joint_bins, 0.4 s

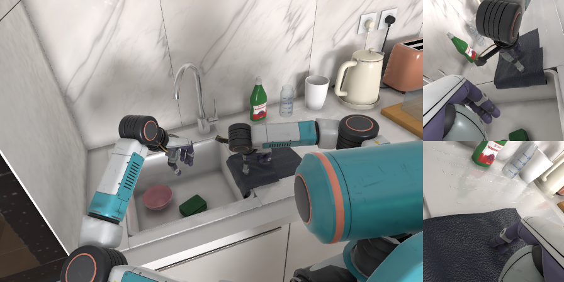R joints 97 12 -93 80 61 -107 121, 607 -27 931, 0 1 -100, 55 -83 -1, 74, tips 16 3 122, 24 92 122, 6 91 123, -9 32 79, -18 32 70. L joints 86 56 -54 97 97 -83 -14, 545 229 1069, 0 0 -100, -58 81 0, 33, tips 15 -24 122, 21 -71 123, 5 -71 122, -13 -72 119, -27 -74 108. Torso joints 332. Camera -125 307 1653, 77 -20 -60, -31 -95 -9

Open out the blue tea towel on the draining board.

139 132 126 132 138 127 125 201 128 128 128 128 128 128 128 129 128 128 128 128 128 128 128 129 128 128 129 128 127 129 89 128 128 128 128 128 128 128 128 128 128 128 128 128 128 128 127
